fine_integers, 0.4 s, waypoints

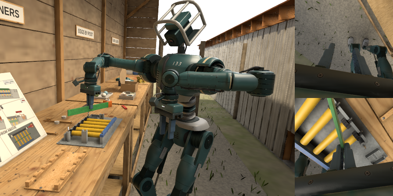R 446 -248 123, 2 0 -100, 27 -96 1, 5. L 394 280 132, 0 0 -100, -13 -99 0, 40. Base. Camera 958 808 421, -64 -74 -20, -76 65 6
44644,-24817,12287,31079,4341,247,483,39358,28024,13190,-31311,2040,33,4030,0,0,0

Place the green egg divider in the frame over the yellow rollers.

46518,-16436,11487,29240,11749,443,0,39415,28017,13228,-31319,2039,37,4030,10,4,-1
